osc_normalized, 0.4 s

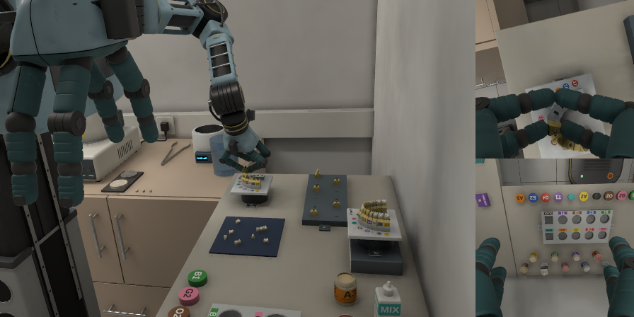R 341 -359 375, 0 0 -100, 0 100 0, 112, tips 19 -66 131, 19 66 131, -19 66 131, -19 -66 131. L 308 331 71, 9 37 -93, 97 -23 0, 0, tips 19 7 108, 19 -7 108, -19 -14 109, -19 14 109. Base. Camera 541 -655 489, -24 90 -36, 97 23 -8

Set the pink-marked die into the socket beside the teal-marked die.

[0.000, 0.000, 0.000, 0.000, 0.000, 0.000, -1.00, 0.000, 0.000, 0.000, 0.000, 0.000, 0.000, 0.000, 0.000, 0.000, 0.000, 0.000, 0.000, -0.002, -0.001, -0.005, 0.000, 0.000, 0.000, 1.00, 0.000, 0.010, 0.002, 0.000, 0.000, 0.000, 0.000, 0.000, 0.000, 0.000, 0.000, 0.000, 0.000, 0.000, 0.000]
